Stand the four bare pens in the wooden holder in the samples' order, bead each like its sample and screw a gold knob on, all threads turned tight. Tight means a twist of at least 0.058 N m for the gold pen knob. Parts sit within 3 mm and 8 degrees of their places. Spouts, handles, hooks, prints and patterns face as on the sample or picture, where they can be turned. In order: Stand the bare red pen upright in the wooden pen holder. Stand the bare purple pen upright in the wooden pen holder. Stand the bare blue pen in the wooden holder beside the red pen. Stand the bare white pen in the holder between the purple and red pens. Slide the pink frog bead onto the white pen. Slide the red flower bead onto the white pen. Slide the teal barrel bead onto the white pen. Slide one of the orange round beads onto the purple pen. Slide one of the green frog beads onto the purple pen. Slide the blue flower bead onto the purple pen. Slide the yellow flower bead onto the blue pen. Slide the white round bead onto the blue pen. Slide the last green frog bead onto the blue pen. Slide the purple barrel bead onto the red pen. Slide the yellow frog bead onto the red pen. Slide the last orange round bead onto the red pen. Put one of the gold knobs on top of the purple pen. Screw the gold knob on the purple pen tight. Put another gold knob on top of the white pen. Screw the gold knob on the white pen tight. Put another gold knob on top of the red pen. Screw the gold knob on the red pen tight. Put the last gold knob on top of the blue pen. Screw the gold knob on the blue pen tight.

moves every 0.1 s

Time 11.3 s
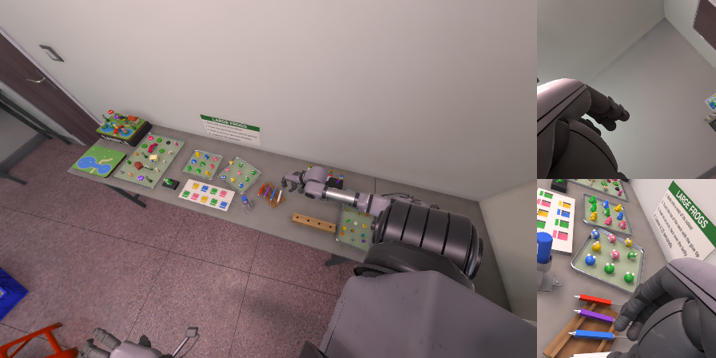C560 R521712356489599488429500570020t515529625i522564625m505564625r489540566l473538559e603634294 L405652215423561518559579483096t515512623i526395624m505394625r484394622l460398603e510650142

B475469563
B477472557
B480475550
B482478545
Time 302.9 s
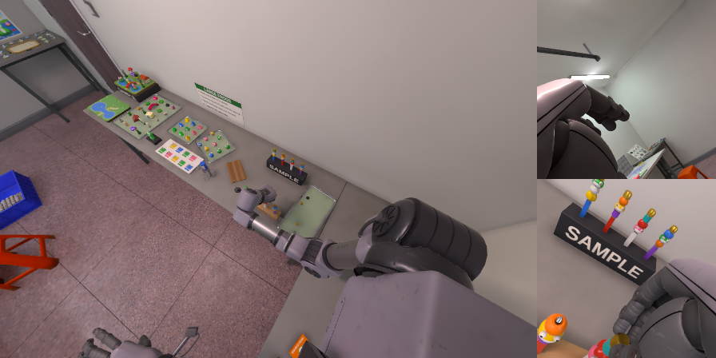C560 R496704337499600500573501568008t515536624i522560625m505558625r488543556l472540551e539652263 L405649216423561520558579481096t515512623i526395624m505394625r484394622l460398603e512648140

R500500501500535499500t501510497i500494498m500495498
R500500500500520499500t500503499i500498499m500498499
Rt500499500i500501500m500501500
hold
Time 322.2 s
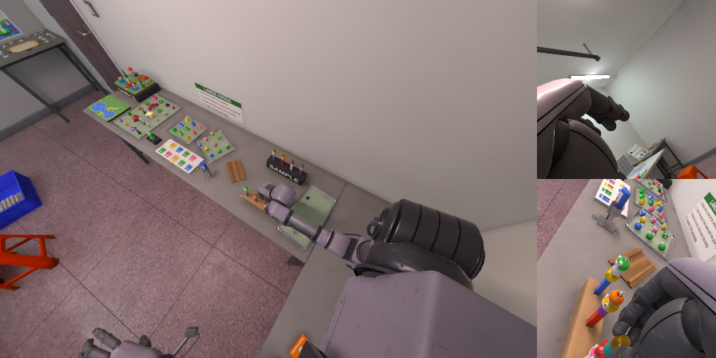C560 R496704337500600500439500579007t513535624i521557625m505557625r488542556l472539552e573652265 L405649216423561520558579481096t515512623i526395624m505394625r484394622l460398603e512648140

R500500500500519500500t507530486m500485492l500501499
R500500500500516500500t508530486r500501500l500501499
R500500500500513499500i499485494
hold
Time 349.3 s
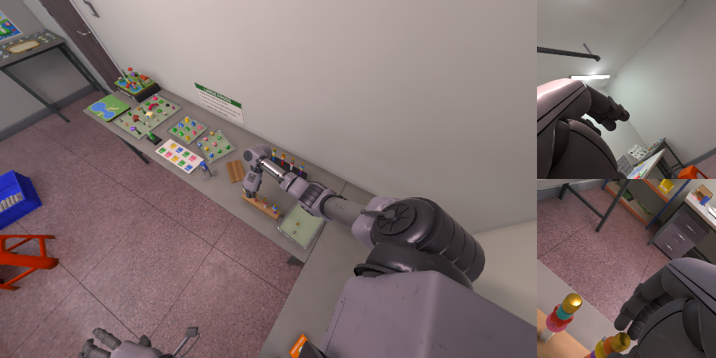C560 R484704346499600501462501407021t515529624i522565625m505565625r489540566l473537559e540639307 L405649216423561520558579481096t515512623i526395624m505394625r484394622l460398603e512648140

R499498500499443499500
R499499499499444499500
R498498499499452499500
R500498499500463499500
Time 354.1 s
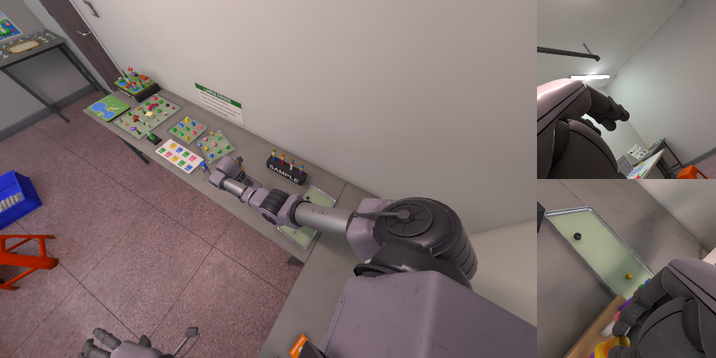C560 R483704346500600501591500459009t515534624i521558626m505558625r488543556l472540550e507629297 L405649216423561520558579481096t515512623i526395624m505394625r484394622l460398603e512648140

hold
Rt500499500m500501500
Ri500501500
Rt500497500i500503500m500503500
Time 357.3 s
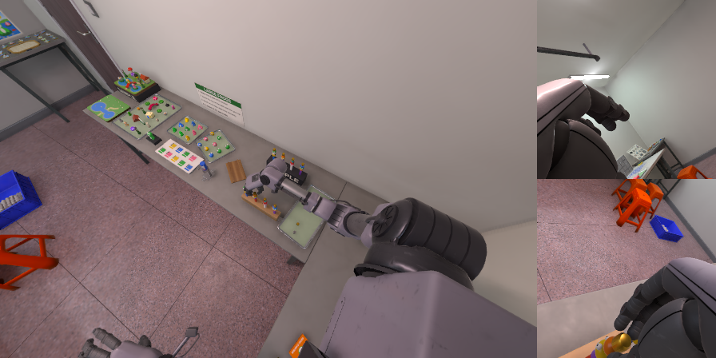C560 R483704345501600501401502486021t515529624i522565626m505565625r489540566l473538559e564647292 L405649216423561520558579481096t515512623i526395624m505394625r484394622l460398603e512648140

R500498501498441501500
R499499501498442501500
R499499501499442501500
R499499500499442500500
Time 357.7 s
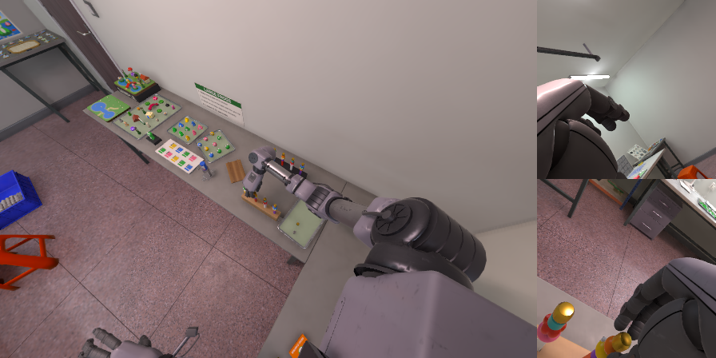C560 R484704346499600501444501417021t515529624i522565626m505565625r489540566l473538559e546641305 L405649216423561520558579481096t515512623i526395624m505394625r484394622l460398603e512648140

R499498500499443499500
R498498500499443499500
R499498499499444499500
R499498499500453499500
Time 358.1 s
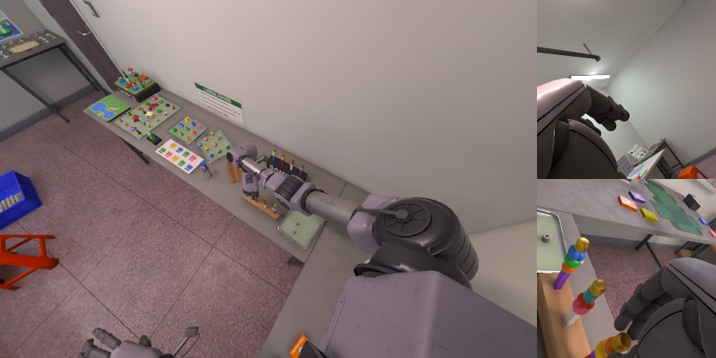C560 R483704346499600500520500402021t515529624i522565626m505565625r489540566l473538559e519629309 L405649216423561520558579481096t515512623i526395624m505394625r484394622l460398603e512648140

R499499499500464499500
R500499499500479499500
R499499500500491499500
R501500500
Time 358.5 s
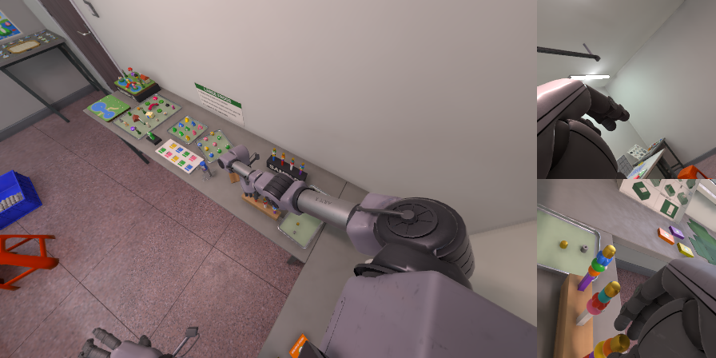C560 R483704346500600499545500410021t515529624i522565626m505565625r489540566l473538559e510623308 L405649216423561520558579481096t515512623i526395624m505394625r484394622l460398603e512648140

Rt500502500i500497500m500499500
Rt500505500i499494500m500496500
Rt500505500i499494500
Rt500505500i499493499m500496500
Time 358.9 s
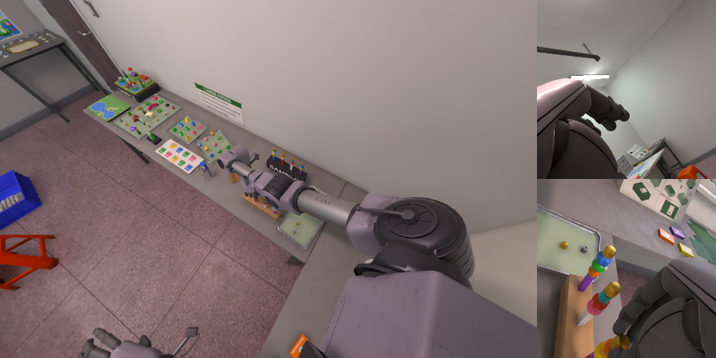C560 R483704346500600500544500410012t515533625i522560626m505561625r489540566l473538559e510623308 L405649216423561520558579481096t515512623i526395624m505394625r484394622l460398603e512648140

Rt500505500i499493499m500496500
Rt500500499i500499499m500496500
Rt500500499m500495500
Rt501507498i500497499m500499499
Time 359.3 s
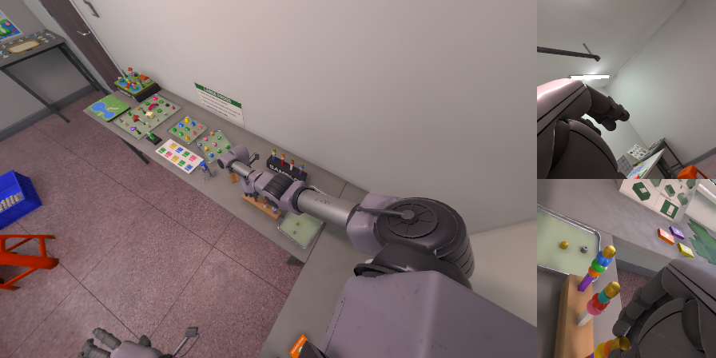C560 R483704346500600500544500410011t514532625i521558625m505557626r489540566l473538559e510623308 L405649216423561520558579481096t515512623i526395624m505394625r484394622l460398603e512648140

Rt501513497i499494499m500498499r500501498l500500498
Rt502515496i499493498m500498498r500500497
R500500500500504500500t501512497m500496498r500500497l500500497
R500500500500523500500r500500497
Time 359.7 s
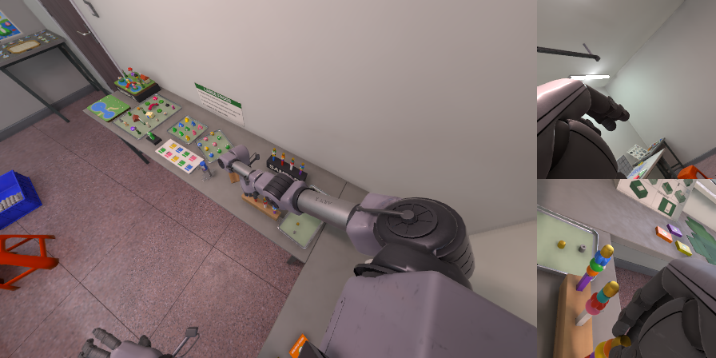C560 R483704345500600500539500408008t514535624i521558625m505559625r489540563l473538557e510623308 L405649216423561520558579481096t515512623i526395624m505394625r484394622l460398603e512648140

R501500501500544500500m500495498r500500497l500500498
R503501501500555500500i499493498r500500497l500500498
R502501499500558500500t503513496i499492498m500494497r500501497l500500498
R501500498499558501500t503515495i499492497r500501497l500501498
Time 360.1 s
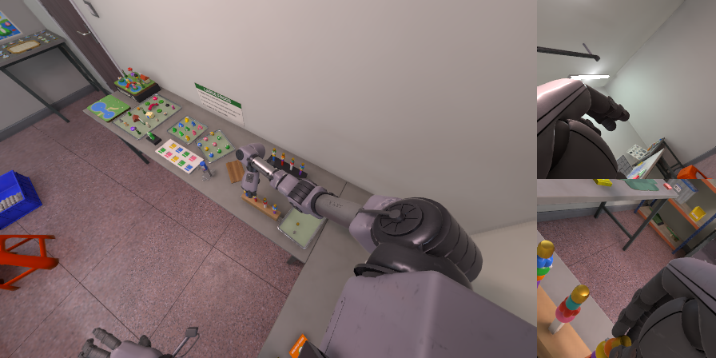C560 R483704346501600501465501406008t514535625i521557626m505559625r488541559l473538554e530635308 L405649216423561520558579481096t515512623i526395624m505394625r484394622l460398603e512648140

R501500498499558501500i499491497m500493497l500501498
R501500499499559501500r500501498l500501498
R500500499500558501500l500501498
R500500499500557501500r500501499
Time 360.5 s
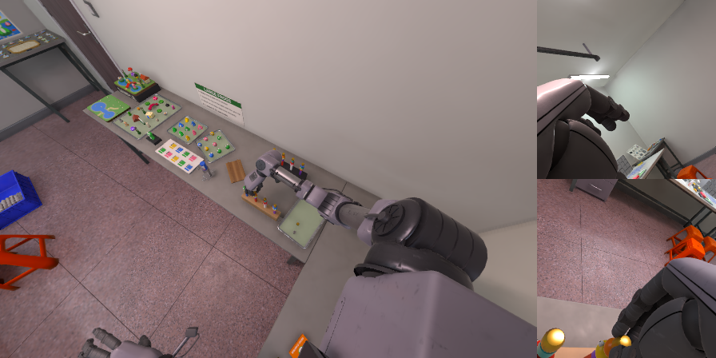C560 R484704346502600500407502462008t514535624i521557626m505559625r488542556l472539552e556644301 L405649216423561520558579481096t515512623i526395624m505394625r484394622l460398603e512648140

R500501499500557502500
R499500499501558502500
R499500498501557501500
R499500499501557500500
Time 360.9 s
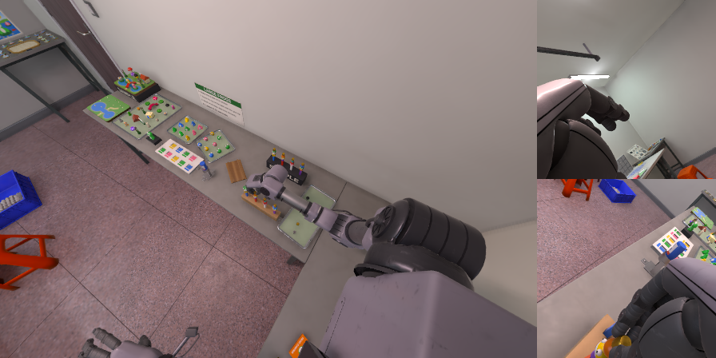C560 R483704345500600499409501542008t514535624i521557626m505559625r488542556l472540551e565650284 L405649216423561520558579481096t515512623i526395624m505394625r484394622l460398603e512648140

R499500499501558500500
R499500500501559500500
R498500500501559500500
R498500500501558499500
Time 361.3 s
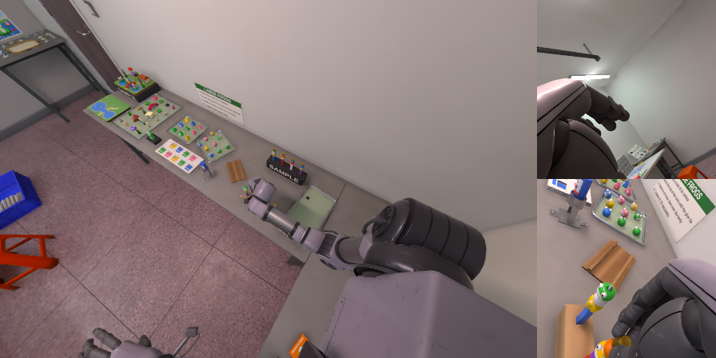C560 R483704345499600499471501596008t514535624i521557626m505559625r488542556l472540551e553654268 L405649216423561520558579481096t515512623i526395624m505394625r484394622l460398603e512648140

R499500500501558499500
R499500500501557499500
R499500501501557499500
R499500501500558499500
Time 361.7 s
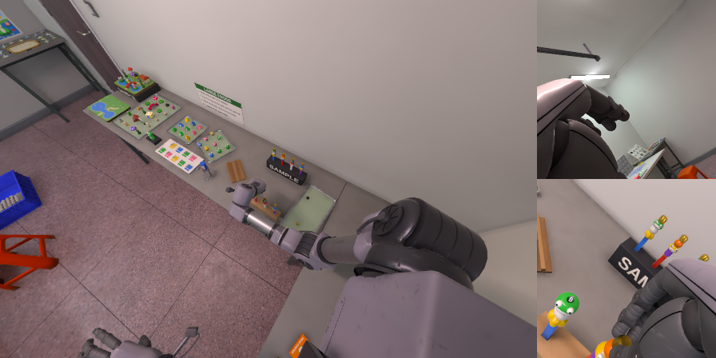C560 R483704346499600500550501587007t514535624i521557626m505559625r488542556l472540551e535651268 L405649216423561520558579481096t515512623i526395624m505394625r484394622l460398603e512648140

R500500500500559498500
R500500500500557498500
R500499500500557499500
R501499500499557499500
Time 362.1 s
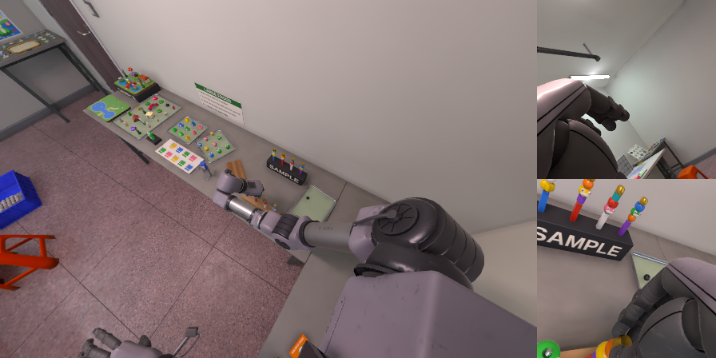C560 R483704346499600501597501523007t514535624i521557626m505559625r488542556l472540551e517642281 L405649216423561520558579481096t515512623i526395624m505394625r484394622l460398603e512648140

R501499500499557499500
R501499500499547499500
R501499500499537499500t502511497i499493497m500495498
R501499500499521499500t501504499i500498499m500498499
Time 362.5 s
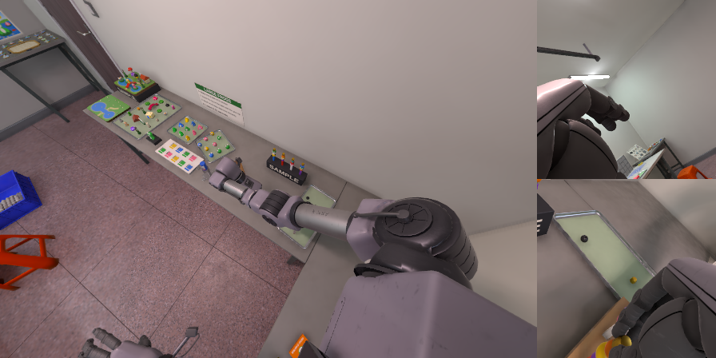C560 R483704346500600500592500462008t514535625i521557625m505559625r488542556l472540551e507630296 L405649216423561520558579481096t515512623i526395624m505394625r484394622l460398603e512648140

R500499500t500499500i500501500m500501500
hold
Ri500501500m500501500
Rt500499500m500501500
R500500500t500497500i500503500m500503500
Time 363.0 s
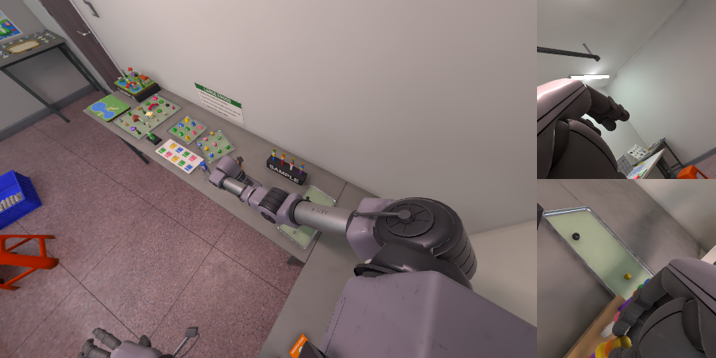C560 R483704346500600500591500460012t514533625i521559626m505561625r488542556l472540551e507628298 L405649216423561520558579481096t515512623i526395624m505394625r484394622l460398603e512648140

Rt500494500i501508500m500506500r500499503l500499502
Rt501496500i501506500m500505500r500499505l500499504
Rm500502500r500499505l500499505
Rr500499505l500499505
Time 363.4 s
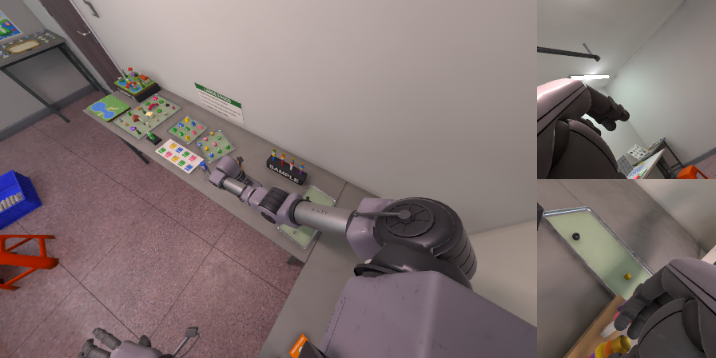C560 R483704346500600500592500460022t515528625i522566626m505566625r488541561l473538555e507628298 L405649216423561520558579481096t515512623i526395624m505394625r484394622l460398603e512648140

Rm500499500r500499505l500499504
Ri500499500
hold
Rt500501500l500500501
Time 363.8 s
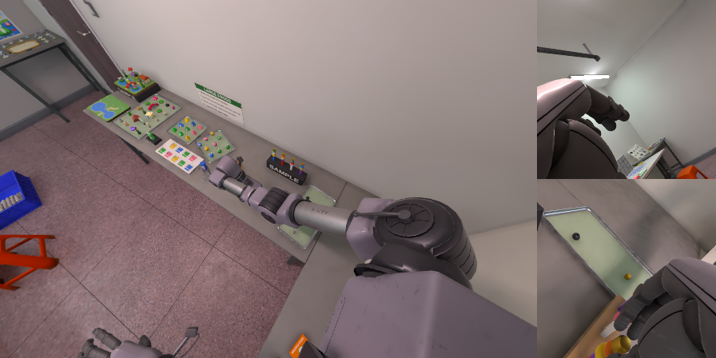C560 R483704346500600500592500460022t515528625i522565626m505565625r489540566l473537559e507628298 L405649216423561520558579481096t515512623i526395624m505394625r484394622l460398603e512648140

R500500500500497501500
R499500500500479501500
R499501500500460501500
R499501498500450500500
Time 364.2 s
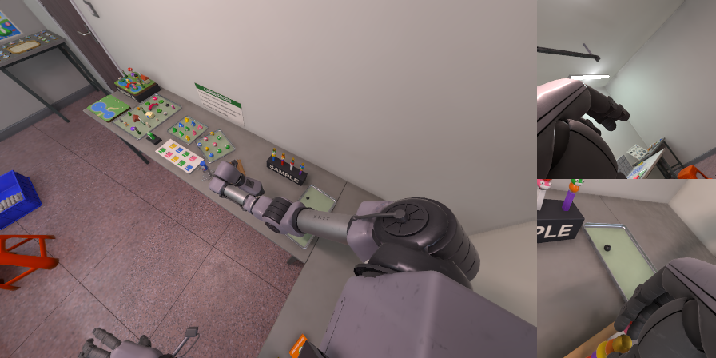C560 R483704346499600499600501496021t515529625i522565626m505565625r489540566l473537560e510633292 L405649216423561520558579481096t515512623i526395624m505394625r484394622l460398603e512648140

R500500498500447500500
R500500498501447500500
R500501498501448500500
R500501499501447500500
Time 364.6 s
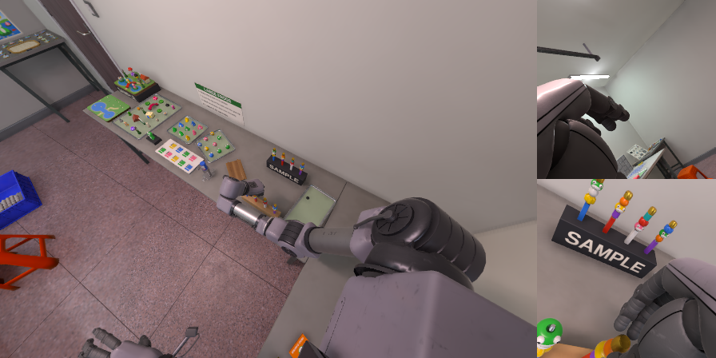C560 R482704345500600499576501565021t515529625i522565626m505565625r489540566l473537560e522645276 L405649216423561520558579481096t515512623i526395624m505394625r484394622l460398603e512648140

R500500499501446500500
R501500499501447500500
R501500499501448500500
R501500500500447501500
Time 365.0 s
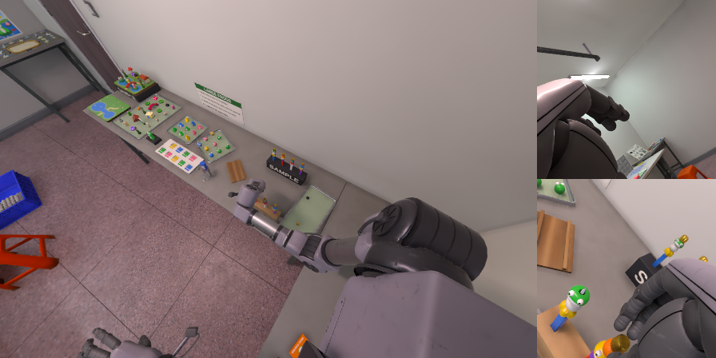C560 R483704345501600499510501599021t515529625i522565626m505565625r489540566l473537560e539652266 L405649216423561520558579481096t515512623i526395624m505394625r484394622l460398603e512648140

R501500500500449501500
R500499500501456501500
R500499500501466501500
R499499500500481501500
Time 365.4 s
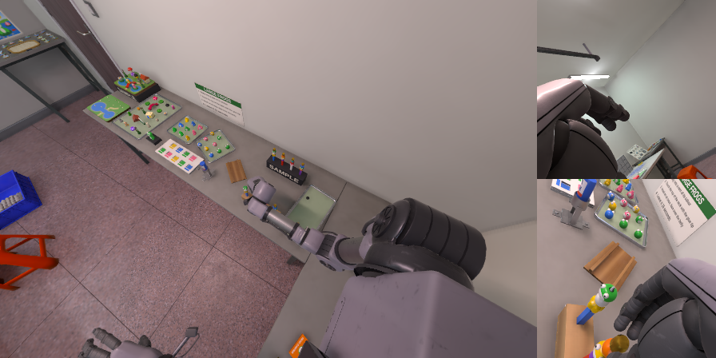C560 R483704345501600500455500589021t515529625i522565626m505565625r489540566l473537560e553654267 L405649216423561520558579481096t515512623i526395624m505394625r484394622l460398603e512648140

R500500500
hold
hold
Rt500499500i500501500m500501500
Rt500495500i500504500m500504500
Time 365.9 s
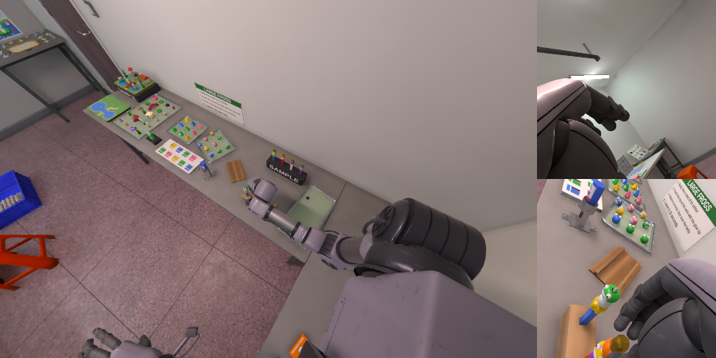C560 R483704345500600500453500588021t515529625i522565626m505565625r489540566l473537560e554654268 L405649216423561520558579481096t515512623i526395624m505394625r484394622l460398603e512648140

Rt500494500i501506500m500506500
hold
hold
hold
hold
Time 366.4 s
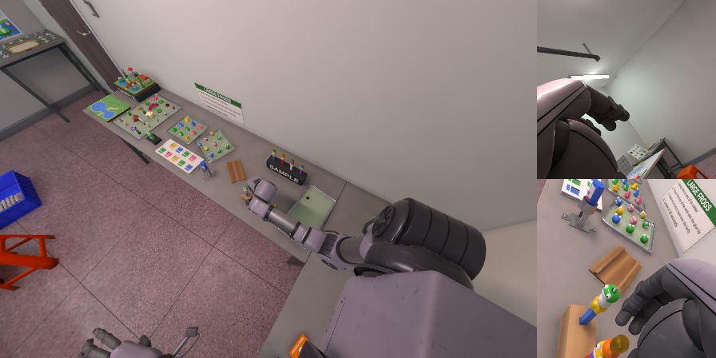C560 R483704345500600500453500588033t515523625i523571626m505571625r489540566l473537560e554654268 L405649216423561520558579481096t515512623i526395624m505394625r484394622l460398603e512648140

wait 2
R500500500500502500500
R500500500500504500500
R500502499
R500505499
